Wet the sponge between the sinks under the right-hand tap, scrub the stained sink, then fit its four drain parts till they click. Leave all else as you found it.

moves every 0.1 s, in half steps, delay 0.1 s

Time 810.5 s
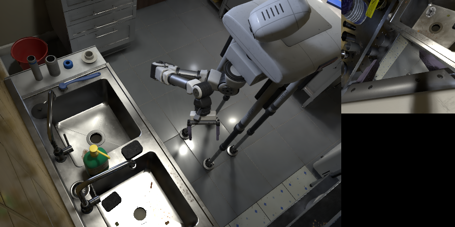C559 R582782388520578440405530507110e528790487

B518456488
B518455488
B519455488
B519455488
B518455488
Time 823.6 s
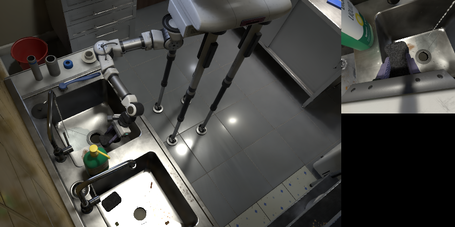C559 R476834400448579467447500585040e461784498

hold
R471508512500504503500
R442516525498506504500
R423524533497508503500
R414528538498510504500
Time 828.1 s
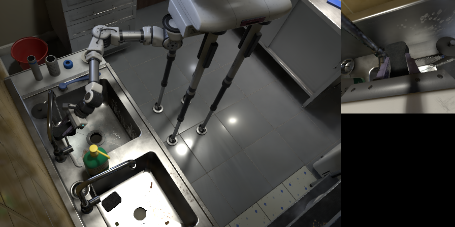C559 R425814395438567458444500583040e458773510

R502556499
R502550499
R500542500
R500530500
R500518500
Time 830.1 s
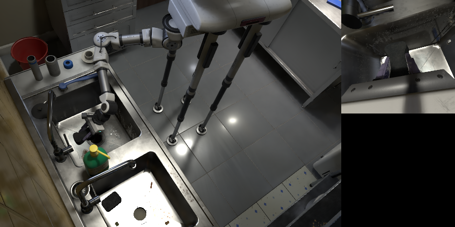C559 R443853406443574464446500584040e459791515

R502606496503496495500
R496606498505494493500
R492606497505492493500e515540484
R489604496506488492500
R486602496508484491500
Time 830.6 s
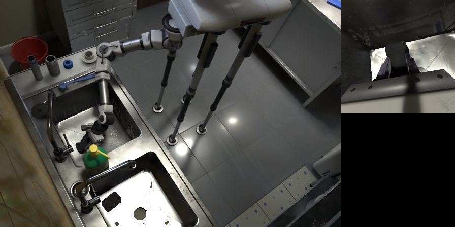C559 R440885405452580464439499579040e463803511

R487588498506486492500
R493570498502492496500
R498552501500496497500
R500536500
R500520500
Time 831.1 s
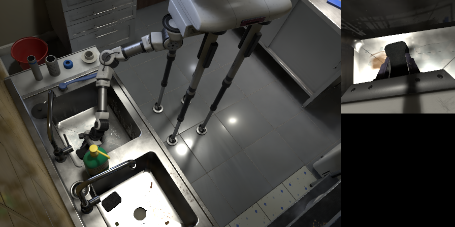C559 R439899405457582463435500576040e467811508

hold
hold
hold
R514504480e503498476
R530504458
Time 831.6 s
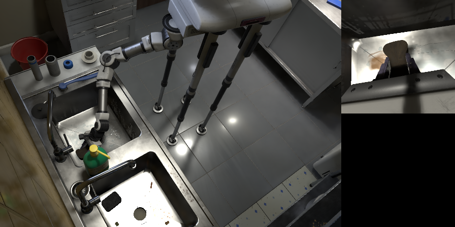C559 R440900403456582463435500576040e468811506

R542502442
R544502440
R534502451
R522500470500500500500
R498502507
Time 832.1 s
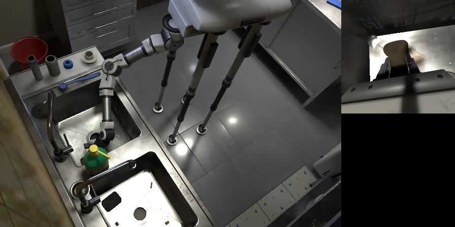C559 R449900391456582463435500576040e472812494

R473502539
R459502560e478490551
R461500558
hold
R498502501
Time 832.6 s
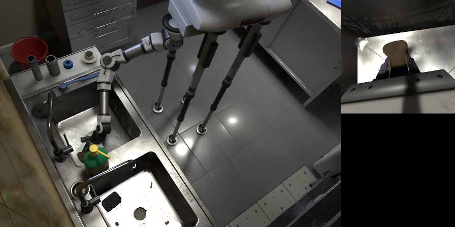C559 R441900402456582462435500576040e468811504

R519502470
R536502450
R542504442
R536502453
R511502488
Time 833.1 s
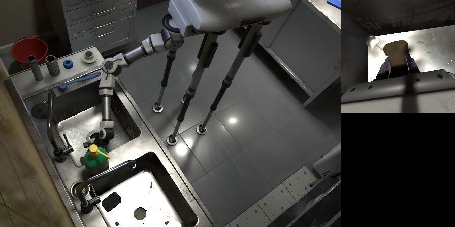C559 R449900390456582463435500576040e472813494

R483502526
R466502552e479490545
R458502561
R462500554
R473502542
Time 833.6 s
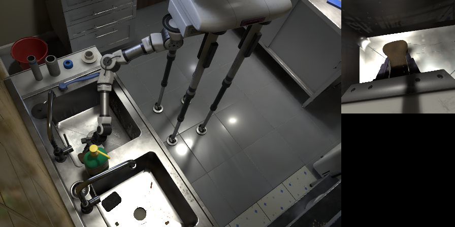C559 R441900402457582462435500576040e468811504

R484502524
hold
hold
hold
R511502482
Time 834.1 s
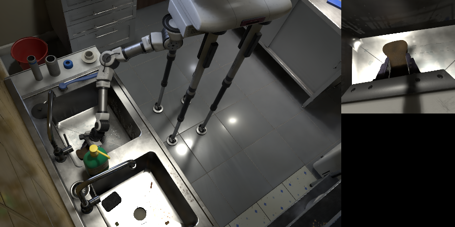C559 R439900404457582462434500576040e467811507

R527502461
R539502444
R542502442
R540498446e519500446
R534488454
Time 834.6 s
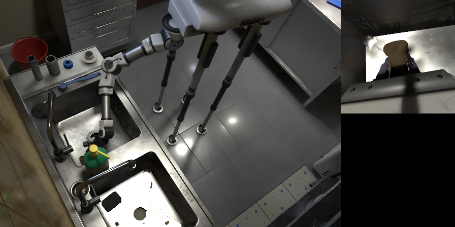C559 R448900392456582463435500576040e472812495

R520458474
R509426495
R503404513
R509400522e465446536
R512400526e467442535
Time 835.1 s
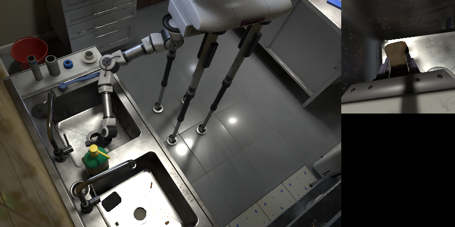C559 R452881391456582463435500576040e466803498

R520400525
R527400522
R534400515
R542402508
R548406503
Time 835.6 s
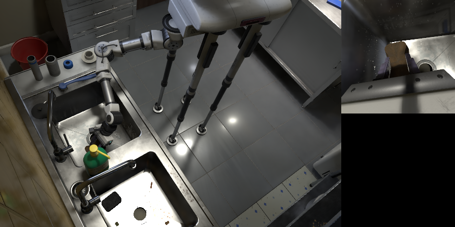C559 R461852396456582463435500576040e461790504

R557412498
R566418493
R574430488e505464463
R582442484500502500500e512470450
R589456480e520480437
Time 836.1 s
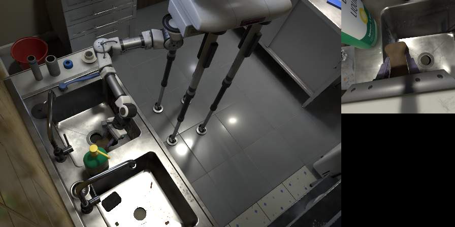C559 R481833394456582463435500576040e462780496

R596470476500504500500e526490429
R598484472e533496423
R595498472500504500500e536502426
R575516474
R551534479
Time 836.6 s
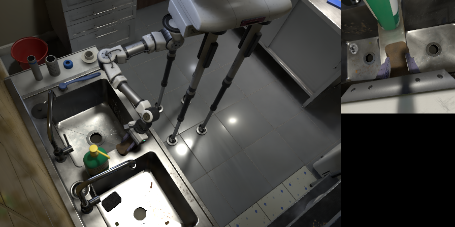C559 R503831388455582464438500578040e470780478

R526538488
R510534496
R501520502
R498508501
hold
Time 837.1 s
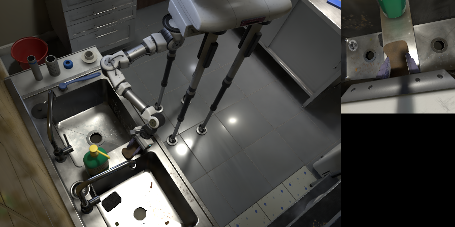C559 R507837386455582464438500578040e472783475

hold
R500502500502500499540
R500502500502500499540
R499502498500500500540
R497502500500500500539
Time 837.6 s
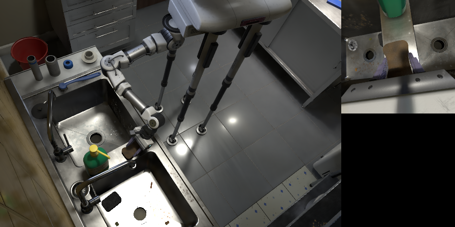C559 R507838386455582464438500578074e472783475

hold
hold
hold
hold
hold
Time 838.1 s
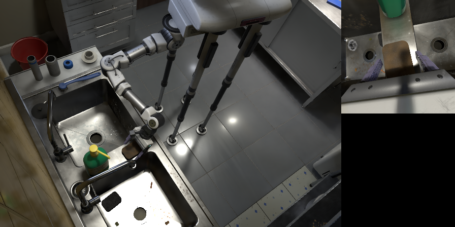C559 R507838386455582464438500578091e472783475

hold
R500472500
R498446501
R486436518500502500500
R472442535
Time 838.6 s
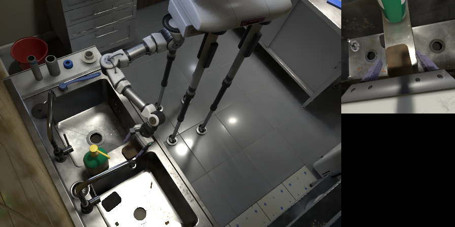C559 R506829388455582465438500579091e471779476

R455452558498506501500
R441462576500510503481
R432468584500514503500
R431472585500518500500
R434470585500520500500
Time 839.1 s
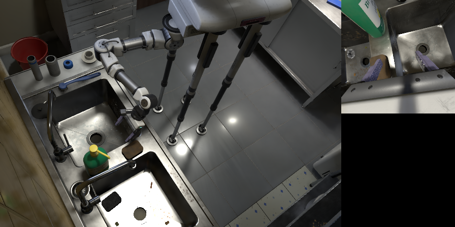C559 R490818407451581469446500584091e461774496

R434466585500524503500e481444581
R432464584500526503500e488416583
R432462584501530502500e493422583
R434462585500532500500e499446581
R435462584500532500500e508438578
